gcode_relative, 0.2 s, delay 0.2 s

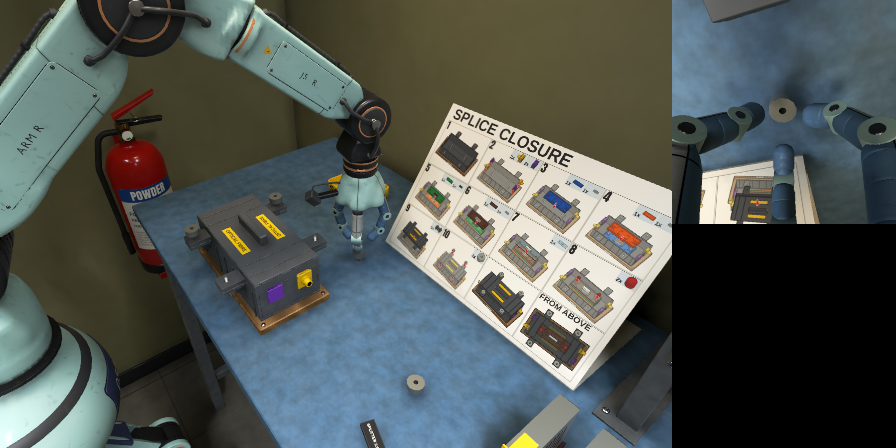R 534 -84 53, 0 0 -100, 70 71 0, 34, tips 0 -26 147, 22 13 146, -22 12 147. Base. Camera 121 -600 581, 46 66 -60, 81 -59 -2

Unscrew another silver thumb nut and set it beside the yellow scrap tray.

G91 G1 X-4.1 Y7.1 Z27.7 A-0.1 B0.1 C-23.1 S34.8
